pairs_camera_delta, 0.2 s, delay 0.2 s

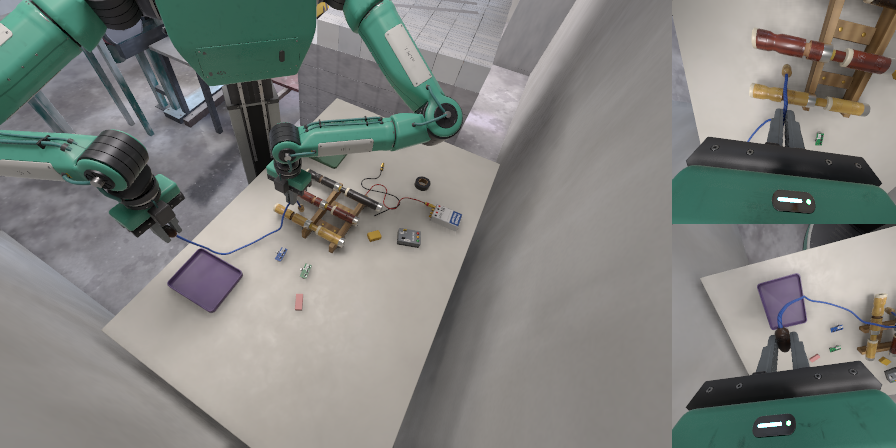R -351 17 636, -5 55 83, 53 -69 49, 18. L -129 -72 866, -6 55 83, 86 45 -23, 4. Base. Camera 822, 6 -55 -83

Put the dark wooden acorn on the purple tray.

R: position x=-4 y=+34 z=+52 rotation rx=+0.0 ry=+0.0 rz=-0.1 grip=-18 | L: position x=-25 y=+50 z=+2 rotation rx=-0.2 ry=-0.1 rz=+0.0 grip=-4 | base forward=+0 left=+0 turn_left=+0.0
